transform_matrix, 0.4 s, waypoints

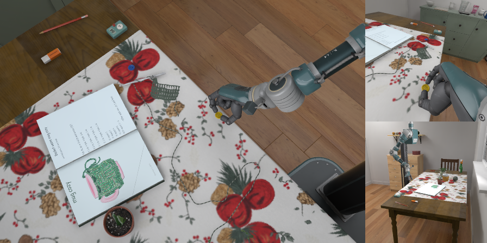R 244 -419 781, 47 2 -88, 6 -100 1, 8, tips 18 30 107, 18 61 109, 6 45 62, -10 42 56, -22 42 51. Camera 521 -145 1669, -19 -33 -92, -81 58 -4
matrix: 0.878 0.063 0.474 0.244 0.058 -0.998 0.025 -0.419 0.475 0.006 -0.880 0.781; gripper: 0.008; thumb: 0.018 0.030 0.107; index: 0.018 0.061 0.109; middle: 0.006 0.045 0.062; ring: -0.010 0.042 0.056; little: -0.022 0.042 0.051

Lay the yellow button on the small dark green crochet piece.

matrix: 0.878 0.035 0.477 0.279 0.034 -0.999 0.013 -0.495 0.477 0.005 -0.879 0.794; gripper: 0.000; thumb: 0.017 0.036 0.104; index: 0.019 0.053 0.105; ring: -0.010 0.044 0.056; little: -0.021 0.041 0.051
